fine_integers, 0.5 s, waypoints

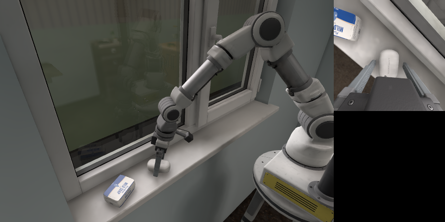R 361 406 21, 14 11 -99, 62 -79 0, 80. Camera -81 728 553, 68 -55 -49, -64 -77 -1
36147,40615,2101,-29073,-10009,-2521,7964

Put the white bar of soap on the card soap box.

36180,40648,2125,-29068,-10002,-2530,3421
